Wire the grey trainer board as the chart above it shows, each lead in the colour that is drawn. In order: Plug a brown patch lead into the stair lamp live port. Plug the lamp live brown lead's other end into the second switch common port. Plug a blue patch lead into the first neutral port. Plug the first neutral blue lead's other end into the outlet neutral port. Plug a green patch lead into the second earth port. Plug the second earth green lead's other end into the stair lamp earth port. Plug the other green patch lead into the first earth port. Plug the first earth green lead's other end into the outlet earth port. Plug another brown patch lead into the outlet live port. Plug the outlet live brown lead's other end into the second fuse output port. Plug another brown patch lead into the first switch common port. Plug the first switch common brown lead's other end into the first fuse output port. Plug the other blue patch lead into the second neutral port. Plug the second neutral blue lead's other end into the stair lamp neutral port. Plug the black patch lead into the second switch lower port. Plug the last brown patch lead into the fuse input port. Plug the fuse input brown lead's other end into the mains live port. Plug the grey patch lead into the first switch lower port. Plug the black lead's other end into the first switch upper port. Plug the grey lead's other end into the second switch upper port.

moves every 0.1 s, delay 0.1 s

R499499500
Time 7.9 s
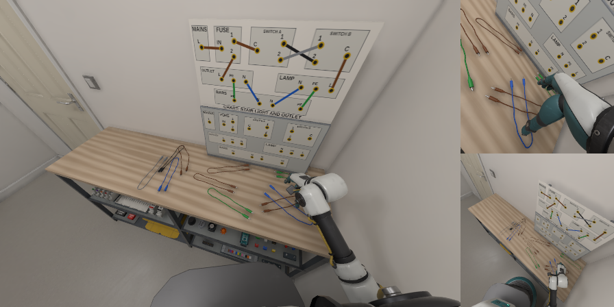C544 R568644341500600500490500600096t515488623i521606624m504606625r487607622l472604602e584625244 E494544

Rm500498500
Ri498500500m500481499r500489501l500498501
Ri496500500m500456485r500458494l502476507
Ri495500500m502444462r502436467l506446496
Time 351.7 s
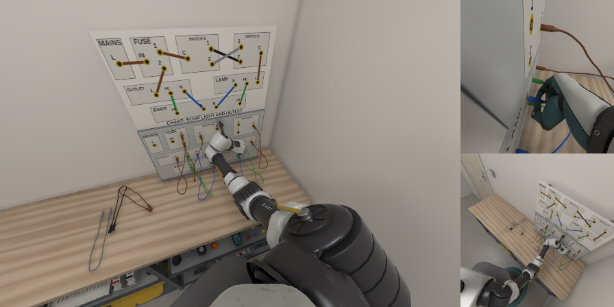C542 R510648423490587549598500522000t516537605i518556608m506545563r490544556l478542551e518612319 E459543

R496497508
R496497508
hold
hold
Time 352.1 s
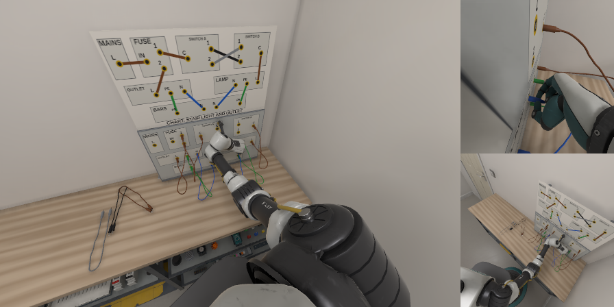C542 R509648424490587549598500521000t516537605i518556608m506545563r490544556l478542551e517611320 E459543

R498497502500500500500t505519489i504481487
R500498499t502508497i502492496
Rt500499500i500501500
R500497498t500497500i499503500
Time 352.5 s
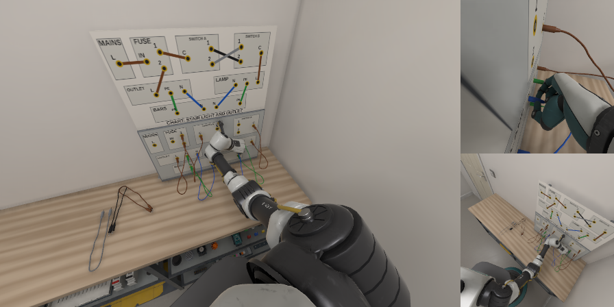C542 R510648424490587549598500521000t516536606i519556608m506545563r490544556l478542551e517612319 E459543

R500491493t500495500i499505500
R502483487t501491501i499509499m500499505r500500503l500499501
R502469478501500499500t501494501m500498507r500498506l501498505
R500457471502499499500i499504500m500498508r500498504l500499504
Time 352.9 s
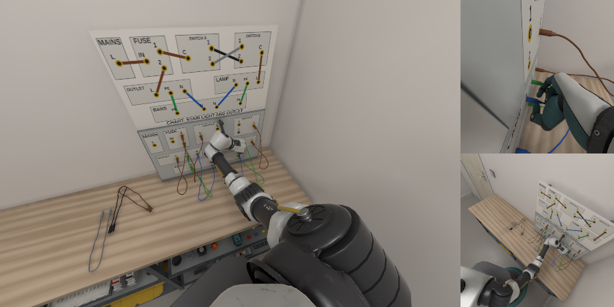C542 R510644421490587549598500521010t516530606i518564608m506544565r490543558l478541551e519613317 E459543

R495448468503498499500t501500500m500500506r500498505l501499506
R490444468503497499500i500499500m500500504r500498503
R488442468504497499500r500498504l501499504
R488442467504497499500m500500502r500500502l500500502
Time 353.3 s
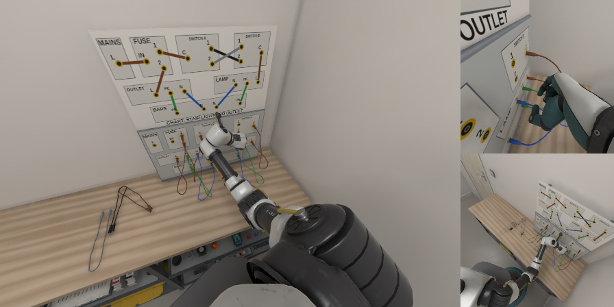C542 R508625410489585552597498524011t517528606i517566608m506543573r490540564l479539558e522617313 E459543

R490445468505497500500r500500502
R491447470504497501500
R493455473504497501500
R495462477503497501500
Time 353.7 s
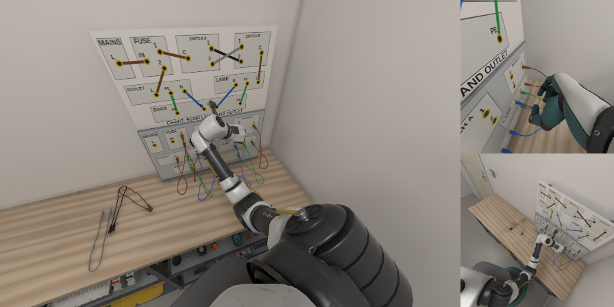C542 R505605399487582556596496528011t517528606i517566608m506543574r490540566l478539559e519618311 E459543

R497478485
R499489494
R499497498
hold
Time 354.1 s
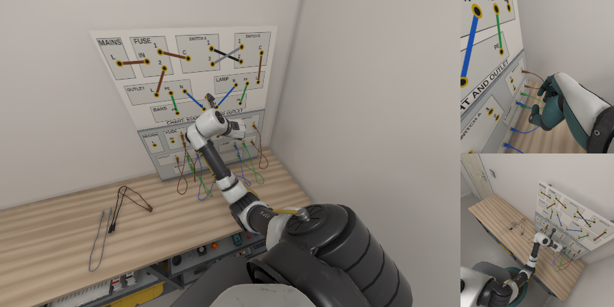C542 R504598394485580557595497530011t517528606i517566608m506543574r490540566l478539559e516618312 E459543

hold
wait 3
R499498498
hold
hold
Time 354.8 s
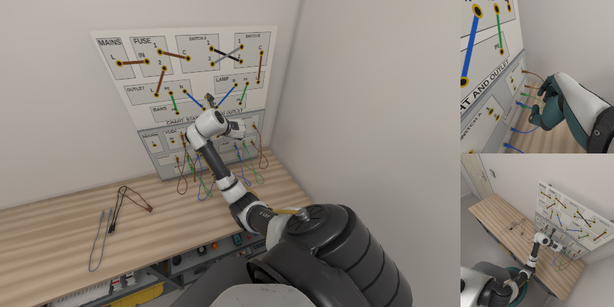C542 R503598394485581557595497530011t517528606i517566608m506543574r490540566l478539559e515618311 E459543

hold
B500501501
B503507508
B509519522
B515534538
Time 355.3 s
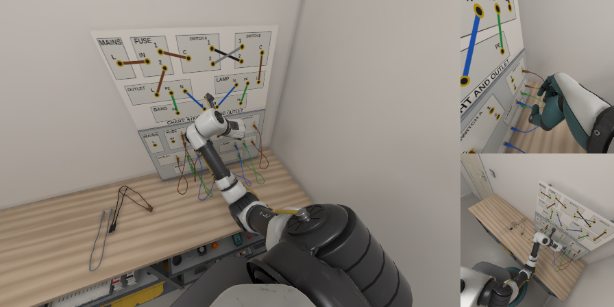C542 R503598394485581557595497530011t517528606i517566608m506543574r490540566l478539559e514617311 E459543

B519546551
B521554559
B523557563
B522556561
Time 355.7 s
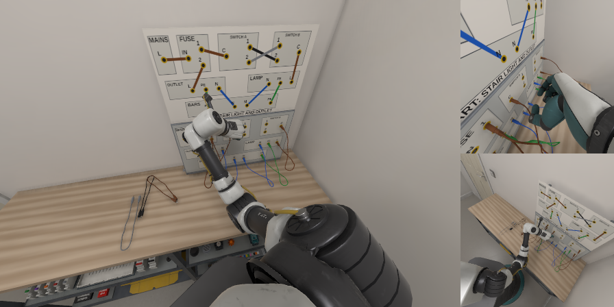C542 R502598393485581557595497530011t517529606i517566608m506543574r490540566l478539559e512617309 E459543

B519548553
B515538542
B510525529
B505511514
